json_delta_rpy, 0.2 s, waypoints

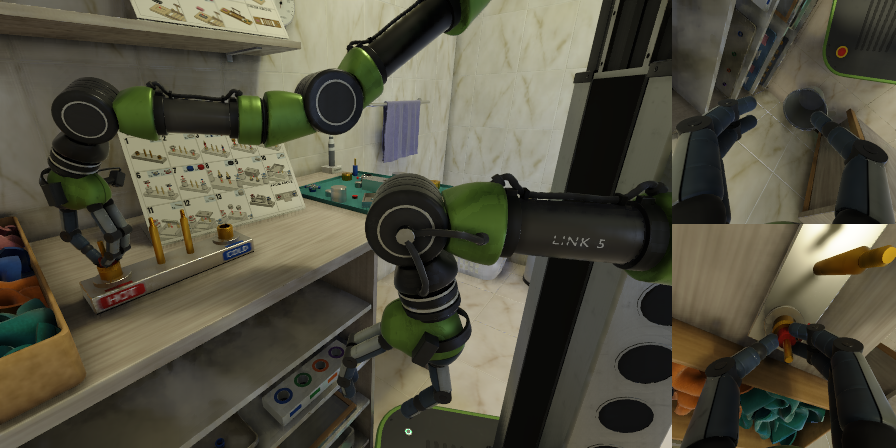R 682 136 79, -6 -1 -100, -99 -10 6, 10, tips 0 -14 145, 12 14 146, -12 14 146. L 209 221 -28, 38 -1 -93, -93 0 -38, 60, tips 0 39 145, 12 -38 146, -12 -38 146. Base. Camera 190 518 314, 21 -91 -36, -98 -22 -2

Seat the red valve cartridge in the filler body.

{"right": {"position": {"x": 0.8, "y": 0.8, "z": -0.9}, "rotation": {"roll": -0.4, "pitch": 0.1, "yaw": 0.0}, "grip": 0.00, "thumb": {"thumb_x": 0.0, "thumb_y": 14.0, "thumb_z": -5.5}, "index": {"index_x": 0.0, "index_y": -10.1, "index_z": -4.0}, "middle": {"middle_x": 0.0, "middle_y": -12.2, "middle_z": -4.4}}, "left": {"position": {"x": 0.6, "y": 0.1, "z": 0.0}, "rotation": {"roll": 0.1, "pitch": 0.0, "yaw": 0.0}, "grip": 0.48, "thumb": {"thumb_x": 0.0, "thumb_y": 0.4, "thumb_z": -0.1}, "index": {"index_x": 0.0, "index_y": -0.8, "index_z": 0.0}, "middle": {"middle_x": 0.0, "middle_y": -0.8, "middle_z": 0.0}}, "base": {"forward": 0.1, "left": 0.1, "turn_left": 0.0}}
